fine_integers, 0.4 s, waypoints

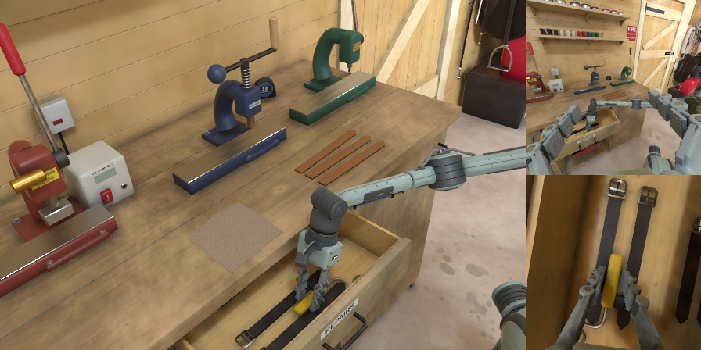R 733 -83 749, 20 19 -96, 70 -72 0, 31. L 438 195 1271, 30 -94 -15, -92 -33 23, 116. Camera 759 575 1582, 6 -80 -59, -100 -2 -8
73312,-8332,74893,-27931,-11294,-3917,3131,43756,19532,127091,16365,-9262,11847,11599

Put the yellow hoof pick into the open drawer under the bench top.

73294,-8385,75091,-27940,-11288,-3909,4573,43755,19536,127093,16368,-9265,11851,11600
